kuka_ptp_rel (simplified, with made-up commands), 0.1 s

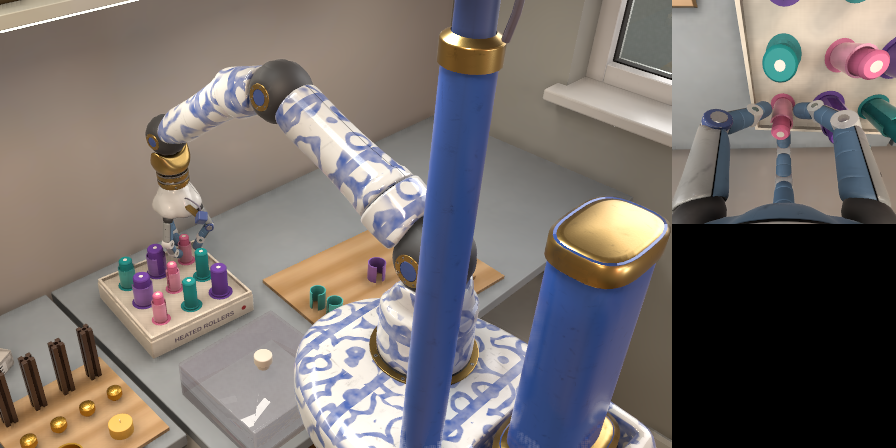R joints 1 61 8 67 -12 53 -46, 650 24 861, 0 -4 -100, 56 83 -3, 30, tips 0 -25 146, 19 10 145, -20 11 146. Torso joints 586. Base. Camera -419 674 1750, 58 -59 -56, -70 -71 2

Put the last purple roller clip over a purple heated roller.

PTP_REL {A1 0.00, A2 -0.10, A3 0.01, A4 0.01, A5 0.01, A6 0.09, A7 0.00}
GRIP(38.1)
